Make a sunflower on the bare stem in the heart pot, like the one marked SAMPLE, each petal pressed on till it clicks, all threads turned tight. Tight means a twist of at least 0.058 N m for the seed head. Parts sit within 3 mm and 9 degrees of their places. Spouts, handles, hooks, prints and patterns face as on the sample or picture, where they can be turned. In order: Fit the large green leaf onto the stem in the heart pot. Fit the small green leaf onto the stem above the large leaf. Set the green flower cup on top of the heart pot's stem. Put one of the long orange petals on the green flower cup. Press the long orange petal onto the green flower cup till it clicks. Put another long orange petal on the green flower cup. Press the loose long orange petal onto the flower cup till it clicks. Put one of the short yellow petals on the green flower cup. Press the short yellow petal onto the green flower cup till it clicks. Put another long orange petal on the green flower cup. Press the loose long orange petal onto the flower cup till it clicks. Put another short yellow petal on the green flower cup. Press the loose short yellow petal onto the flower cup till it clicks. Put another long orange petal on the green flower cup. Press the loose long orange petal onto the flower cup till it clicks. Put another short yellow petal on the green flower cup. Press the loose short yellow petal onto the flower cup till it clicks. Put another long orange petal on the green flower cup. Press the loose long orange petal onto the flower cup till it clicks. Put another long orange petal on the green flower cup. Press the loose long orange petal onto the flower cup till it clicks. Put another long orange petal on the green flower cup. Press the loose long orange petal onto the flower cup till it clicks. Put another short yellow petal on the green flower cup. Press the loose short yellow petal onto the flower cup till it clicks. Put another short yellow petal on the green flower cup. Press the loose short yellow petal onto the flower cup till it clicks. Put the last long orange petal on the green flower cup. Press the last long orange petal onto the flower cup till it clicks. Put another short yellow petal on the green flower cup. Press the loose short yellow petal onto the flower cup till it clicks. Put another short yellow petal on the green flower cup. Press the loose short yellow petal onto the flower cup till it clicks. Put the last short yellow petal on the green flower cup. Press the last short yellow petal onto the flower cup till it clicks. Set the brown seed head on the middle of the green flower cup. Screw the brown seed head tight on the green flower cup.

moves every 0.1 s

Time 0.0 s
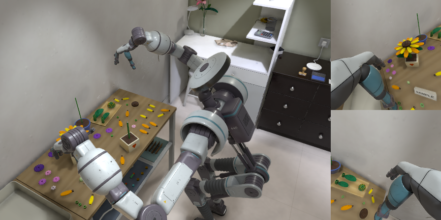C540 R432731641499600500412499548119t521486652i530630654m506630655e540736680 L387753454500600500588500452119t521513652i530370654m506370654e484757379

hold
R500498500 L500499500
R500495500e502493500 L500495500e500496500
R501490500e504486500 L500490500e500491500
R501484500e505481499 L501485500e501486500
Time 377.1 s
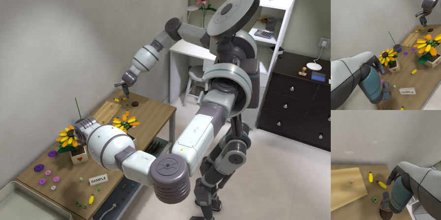C540 R426803650500600501469499595014t524534633i526582636m509554593e518682667 L407745466500600500567500426014t524466633i526418635m509446593e504673369

R494522532
R495517521501501501500
R497511511
R500506504
hold
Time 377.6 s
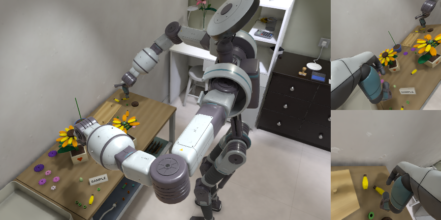C540 R424811661500600502471498596014t524534633i526582636m509554593e518688667 L407745466500600500567500426014t524466633i526418635m509446593e504673369

hold
hold
hold
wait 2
R500503500500502500500
R500508500500503500500
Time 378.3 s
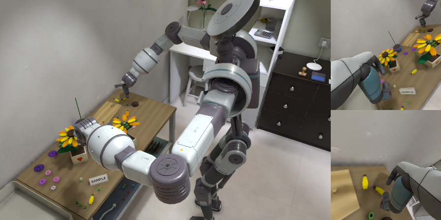C540 R424811661499600502472498596014t524534633i526582636m509554593e518688667 L407745466500600500567500426014t524466633i526418635m509446593e504673369

R501515501500505500500
R501519503500507500500
R501518502500506500500
R500514501
R501511500501501500500
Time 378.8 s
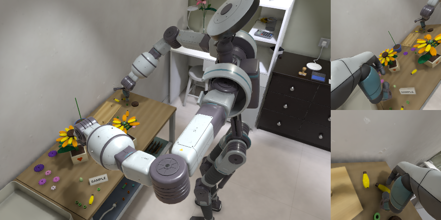C540 R424820661500600502480498598014t524534633i526582636m509554593e516694663 L407745466500600500567500426014t524466633i526418635m509446593e504673369

R501509500
R500505500
hold
hold
hold
R500500501i500501501
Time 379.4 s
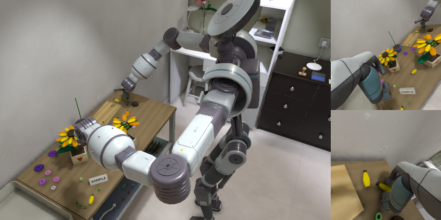C540 R425821661499600503481497598013t524534633i526582635m509554593e515696662 L407745466500600500567500426014t524466633i526418635m509446593e504673369

R500499502
R499501503
R499503503
hold
Ri499502501
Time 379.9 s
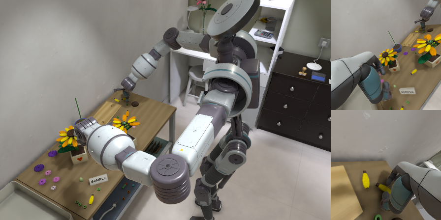C540 R424821662499600503481497598013t524534633i526581635m509554593e515696662 L407745466500600500567500426014t524466633i526418635m509446593e504673369

R500503500
hold
Rt500502501i500500501
Rt500505501i500496501
R500502501t500505500
Ri500495500
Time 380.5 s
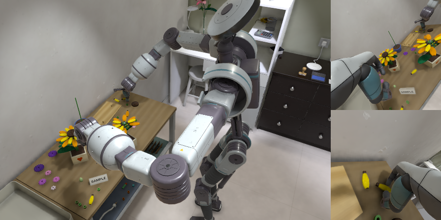C540 R424821663499600503481497598007t524538633i526578635m509554593e515696662 L407746466500600500567500426014t524466633i526418635m509446593e504673369

Ri500495500
Rt500497500i500499500
Rt500498500m500500498
Rt500500499i500499500m500500497
Rm500500496
hold
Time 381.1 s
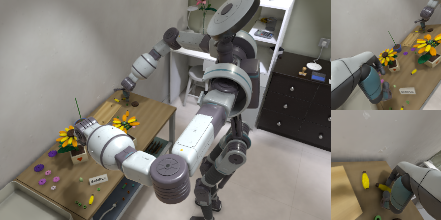C540 R424821663499600503481497598007t524537633i526577635m509554590e515696662 L407745466500600500567500426014t524466633i526418635m509446593e504673369

hold
Rm500500499
Ri500499500
R501499499
R501496499
R500491500
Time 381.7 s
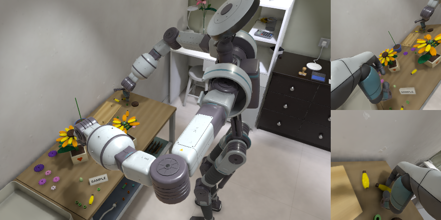C540 R425821662500600503481497598007t524537632i526576635m509554588e515695663 L407746466500600500567500426014t524466633i526418635m509446593e504673369

R499487500e501489503
R500482500i500499500e502486504
R500480500e503486505
R500484500
R500491500t500501500i500498499
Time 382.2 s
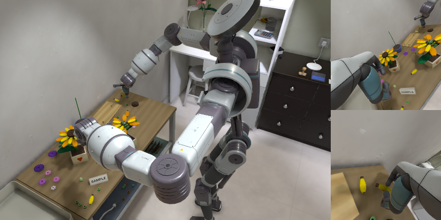C540 R424812662499600503481497598007t524537632i526576635m509554588e517689665 L407745466500600500567500426014t524466633i526418635m509446593e504673369

R500496500
R500498500
Ri500499500
hold
R500500499
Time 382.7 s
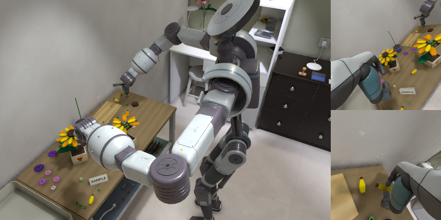C540 R424811662500600503481497598007t524537633i526576635m509554588e517689665 L407745466500600500567500426014t524466633i526418635m509446593e504673369

R501496497500499500500
R501492492500497500500
R503485483500495500500
R505480472500493500500
R507475462500490499500
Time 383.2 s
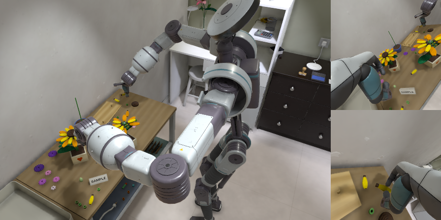C540 R426805655499600503474497596007t524537633i526576635m509554588e518684667 L407745466500600500567500426014t524466633i526418635m509446593e504673369

R508473455500488499500
R509473451500487499500
R509474450500487499500e495480497
R508474449499487499500e493480495
R508474449500488499500
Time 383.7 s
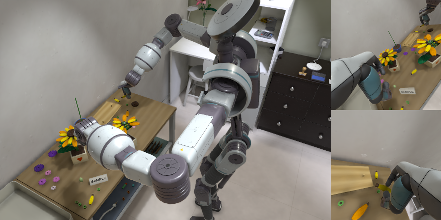C540 R430790630499600503452497588007t524537633i526576635m509554588e517674667 L407745466500600500567500426014t524466633i526418635m509446593e504673369

R509475449500488499500
R509475448500487499500
R508475448500487499500
R509477448500488499500
R509477448500488499500e485484484
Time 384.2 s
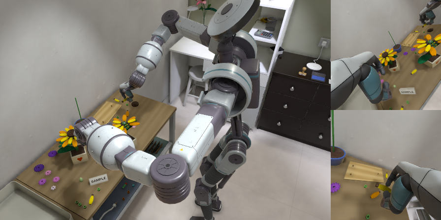C540 R435777602499600505433496575007t524537633i526576635m509554588e511667661 L407745466500600500567500426014t524466633i526418635m509446593e504673369

R509478448500487499500e484483482
R509478447500487499500
R509480447500487499500
R509481447500487499500
R509482447500488499500
